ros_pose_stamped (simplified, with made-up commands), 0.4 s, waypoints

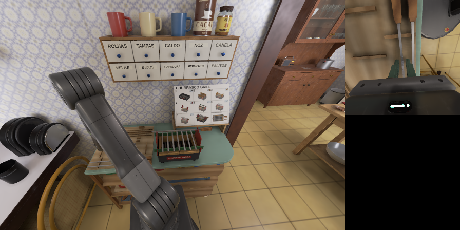R 422 189 37, 0 -1 -100, -99 15 0, 18. Base. Camera -84 -18 749, 77 -18 -61, -23 -97 0
pose: {position: {x: 0.4220, y: 0.1886, z: 0.0367}, orientation: {x: 0.654, y: -0.757, z: 0.003, w: 0.001}}
gripper: {position: 0.0181}
base: {forward: 0.0000, left: 0.0000, turn_left: 0.000}

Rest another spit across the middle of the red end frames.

pose: {position: {x: 0.4226, y: 0.1894, z: 0.0267}, orientation: {x: 0.654, y: -0.757, z: 0.002, w: -0.001}}
base: {forward: 0.0001, left: 0.0002, turn_left: 0.000}
